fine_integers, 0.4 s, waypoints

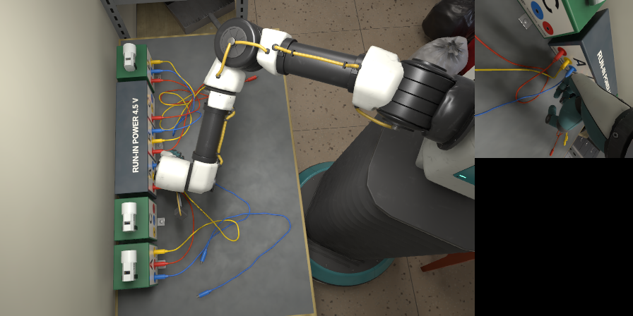R 189 -572 83, -60 29 -75, 28 -80 -53, 8, tips 17 31 107, 18 64 108, 7 44 74, -10 40 66, -22 39 59. Base. Camera 387 -335 1094, -26 -12 -96, -42 91 0
18876,-57231,8289,-25032,-6187,7584,819,1744,3057,10670,1768,6388,10766,659,4365,7395,-978,4028,6564,-2171,3922,5922,0,0,0

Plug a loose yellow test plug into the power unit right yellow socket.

15933,-57842,8630,-20693,-10428,8464,792,1740,3064,10676,1769,6377,10757,656,4342,7405,-982,4025,6553,-2154,3923,5928,6,-8,2
